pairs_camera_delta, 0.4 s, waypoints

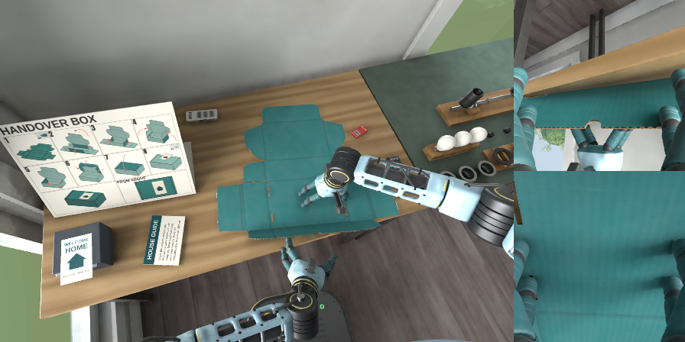R 205 77 865, -2 42 91, -99 14 -9, 112, tips 19 -65 131, 19 67 131, -19 67 131, -19 -66 131. L 141 228 761, 23 -27 94, -94 -33 14, 112, tips 19 66 131, 19 -66 131, -19 -66 131, -19 64 132. Base. Camera 1607, 2 -42 -91

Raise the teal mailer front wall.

R: position x=+2 y=+4 z=+4 rotation rx=-0.6 ry=-0.3 rz=-0.4 grip=-9 thumb thumb_x=+0 thumb_y=+1 thumb_z=+0 index index_x=+0 index_y=-3 index_z=+1 middle middle_x=+0 middle_y=-2 middle_z=+0 ring ring_x=+0 ring_y=+0 ring_z=+0 | L: position x=-6 y=-56 z=+29 rotation rx=-6.4 ry=-4.1 rz=-1.8 thumb thumb_x=+0 thumb_y=+0 thumb_z=+0 ring ring_x=+0 ring_y=+3 ring_z=-1 | base forward=+0 left=+0 turn_left=+0.0
